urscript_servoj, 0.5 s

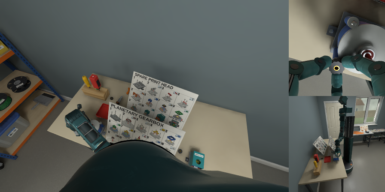R joints -35 19 84 9 -64 167, 461 282 93, 0 0 -100, -68 -73 0, 20, tips 0 -18 152, 15 9 152, -16 9 152. Torso joints 828. Base. Camera 99 -16 861, 55 -13 -82, -23 -97 0
servoj([-0.6030, 0.3232, 1.4724, 0.1588, -1.1120, 2.9062])
rq_move(221)
set_thumb([0.000, -0.018, 0.152])
set_index([0.015, 0.009, 0.152])
set_middle([-0.016, 0.009, 0.152])
set_torso([0.828])
set_base([0.000, 0.000, 0.0000])

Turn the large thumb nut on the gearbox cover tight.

servoj([-0.5865, 0.3362, 1.4548, 0.2401, -1.1370, 2.7686])
rq_move(214)
set_thumb([0.000, -0.021, 0.153])
set_index([0.017, 0.010, 0.152])
set_middle([-0.018, 0.011, 0.153])
set_base([0.000, 0.000, -0.0005])
